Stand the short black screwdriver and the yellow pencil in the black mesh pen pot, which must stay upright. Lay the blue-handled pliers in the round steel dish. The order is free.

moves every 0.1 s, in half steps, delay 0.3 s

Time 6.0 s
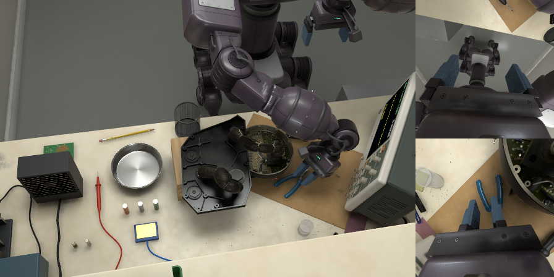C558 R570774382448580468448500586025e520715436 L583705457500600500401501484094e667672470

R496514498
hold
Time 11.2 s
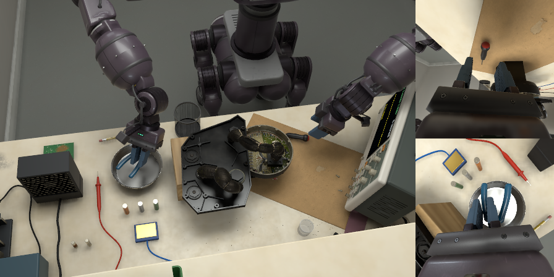C558 R454760389475579444409500541013e426689482 L586769425464593509477501403045e658678464

hold
R500502500
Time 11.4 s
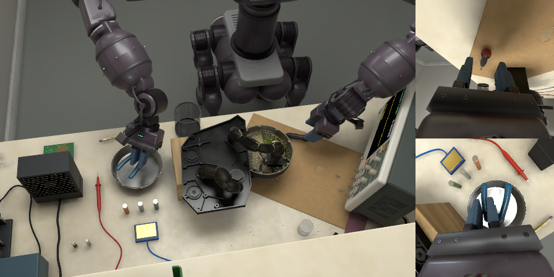C558 R454761389475579444409500541013e426689482 L584773425464593509478501402045e657679463

hold
hold
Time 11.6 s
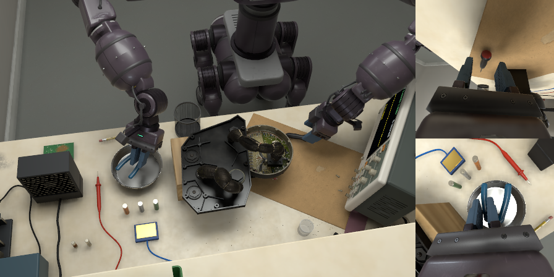C558 R454760389475579444409500541013e426689482 L584774425464593509478501402045e656679463

R498514501
R497532502500502500500 L500502500
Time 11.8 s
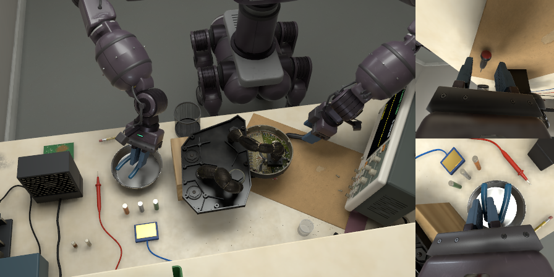C558 R454761389475579444409500541013e426689482 L584774425464593509478501402045e656679463

R497556502 L496512501498500501500
R496564501500504500500 L488524501
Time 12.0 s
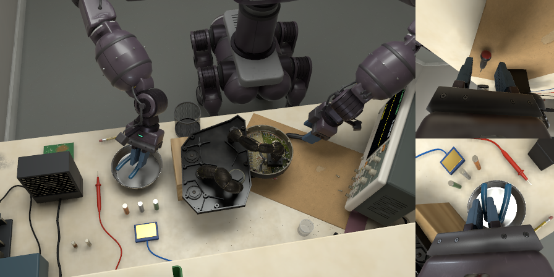C558 R454761389475579444409500541013e426689482 L584774425464593509478501402045e656679463

R498558501 L485532503
R500544500 L484534501
